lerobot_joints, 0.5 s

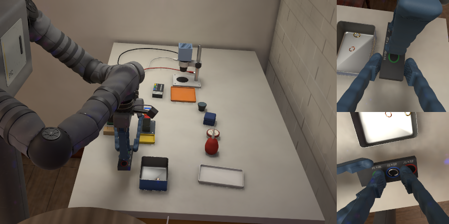R joints 77 38 -81 114 -140 115 35, 473 -131 106, 5 0 -100, 1 -100 0, 26. L joints 39 20 -48 108 -141 90 -55, 473 -81 86, 6 -70 -71, -100 -3 -5, 39. Camera 610 -1240 944, -1 85 -52, 100 5 7
{"right_j1.pos": 76.9, "right_j2.pos": 38.1, "right_j3.pos": -80.8, "right_j4.pos": 113.6, "right_j5.pos": -140.1, "right_j6.pos": 115.2, "right_j7.pos": 35.1, "right_grip.pos": 21, "left_j1.pos": 39.2, "left_j2.pos": 20.1, "left_j3.pos": -47.7, "left_j4.pos": 107.7, "left_j5.pos": -141.1, "left_j6.pos": 89.7, "left_j7.pos": -55.4, "left_grip.pos": 31}

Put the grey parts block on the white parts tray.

{"right_j1.pos": 78.3, "right_j2.pos": 38.7, "right_j3.pos": -80.0, "right_j4.pos": 114.0, "right_j5.pos": -139.1, "right_j6.pos": 116.9, "right_j7.pos": 34.0, "right_grip.pos": 21, "left_j1.pos": 39.1, "left_j2.pos": 20.1, "left_j3.pos": -47.7, "left_j4.pos": 107.8, "left_j5.pos": -141.1, "left_j6.pos": 89.6, "left_j7.pos": -55.4, "left_grip.pos": 24}
